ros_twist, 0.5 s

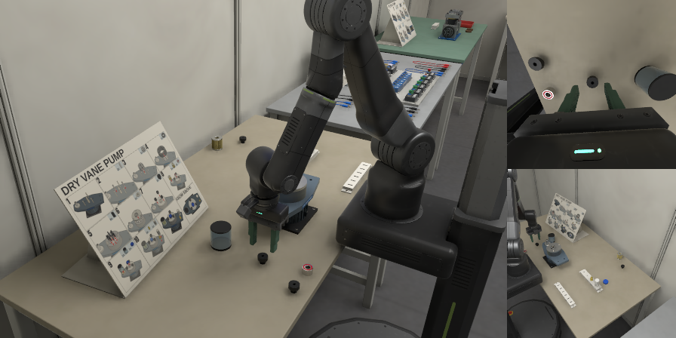R 304 281 67, 0 0 -100, 100 -1 0, 48. Base. Camera -133 1116 799, 43 -76 -48, -87 -50 1

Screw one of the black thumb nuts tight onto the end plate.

twist: {linear: {x: 0.003, y: -0.005, z: -0.054}, angular: {x: 0.00, y: 0.00, z: 0.00}}
gripper: {position: 0.048}
cmd_vel: {linear: {x: 0.000, y: 0.000}, angular: {z: 0.000}}
